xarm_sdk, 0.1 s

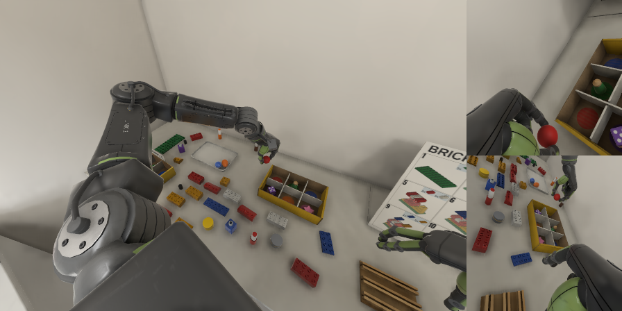R 383 -164 150, 0 1 -100, 35 94 1, 96, tips 15 -12 123, 23 101 126, 6 106 125, -10 41 66, -21 39 60. L 498 257 100, -1 1 -100, -96 29 1, 16, tips 15 -24 124, 15 -65 125, 7 -45 63, -10 -42 56, -22 -42 51. Base. Head 43 43. Camera 83 56 535, 53 49 -69, 68 -74 0
right.set_servo_cartesian([383.5, -164.4, 149.6, 179.3, 0.0, 159.4])
right.set_gripper_position(850)
right.move_thumb(14.8, -12.2, 123.0)
right.move_index(23.5, 101.1, 125.8)
right.move_middle(6.4, 106.0, 125.5)
right.move_ring(-9.8, 40.5, 65.8)
right.move_little(-21.1, 38.8, 59.7)
left.set_servo_cartesian([497.6, 257.3, 99.6, 179.4, 0.3, -106.7])
left.set_gripper_position(144)
left.move_thumb(15.3, -23.8, 124.2)
left.move_index(15.0, -65.3, 124.9)
left.move_middle(6.9, -45.0, 63.2)
left.move_ring(-10.4, -42.0, 55.9)
left.move_little(-21.9, -41.8, 51.1)
base.move(0.0, 0.0, 0.0)
head.move(42.6, 43.2)

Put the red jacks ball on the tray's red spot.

right.set_servo_cartesian([383.3, -164.7, 149.7, 179.3, 0.0, 159.4])
right.move_thumb(14.9, -12.4, 123.2)
right.move_index(23.8, 105.6, 123.9)
right.move_middle(6.4, 106.1, 125.5)
right.move_ring(-9.9, 40.7, 64.9)
right.move_little(-20.8, 38.7, 59.7)
left.set_servo_cartesian([504.7, 218.3, 96.5, 179.8, 0.1, -115.7])
left.set_gripper_position(11)
left.move_thumb(15.9, -35.0, 121.3)
left.move_index(16.2, -54.9, 122.2)
left.move_middle(6.9, -45.1, 63.2)
left.move_ring(-10.6, -42.2, 55.7)
left.move_little(-21.5, -41.8, 51.0)
head.move(42.5, 43.3)
